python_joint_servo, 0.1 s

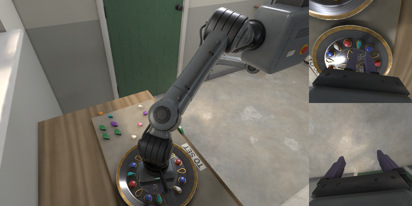R joints 21 -7 -18 65 1 -87 18, 528 -81 577, 0 0 -100, 0 100 0, 94. L joints 48 130 -133 65 -17 49 31, -238 796 840, 0 1 -100, 33 94 1, 23. Torso joints 293. Base. Camera -474 922 1410, 68 -36 -64, -47 -88 -1
right.servo_j([0.366, -0.122, -0.307, 1.141, 0.018, -1.526, 0.311])
right.gripper.move(0.094)
left.servo_j([0.839, 2.265, -2.317, 1.142, -0.299, 0.850, 0.548])
left.gripper.move(0.023)
torso.move(0.293)
base.move(0.000, 0.000, 0.000)

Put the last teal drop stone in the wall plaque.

right.servo_j([0.366, -0.122, -0.306, 1.141, 0.017, -1.526, 0.311])
left.servo_j([0.765, 2.269, -2.173, 1.225, -0.382, 0.814, 0.671])
